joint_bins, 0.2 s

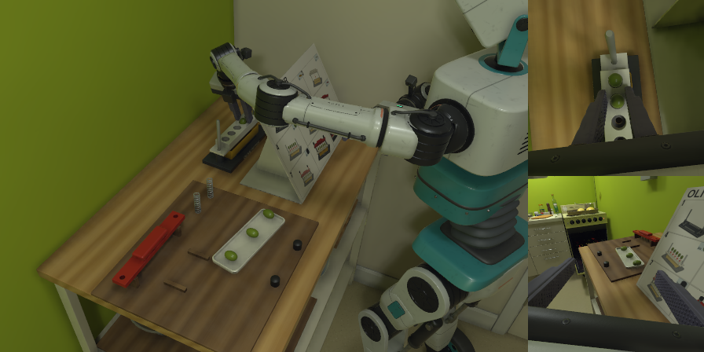R joints 6 1 -29 122 74 -78 143, 275 145 156, -17 97 -16, 97 13 -21, 128. L joints 94 41 -102 55 -64 70 -50, 638 299 90, 18 -33 -92, -86 -52 2, 29. Torso joints 379. Base. Camera -406 949 885, 63 -44 -64, -56 -83 2

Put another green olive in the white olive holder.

128 128 128 128 128 128 128 255 132 128 129 128 128 133 129 58 128 128 128 128
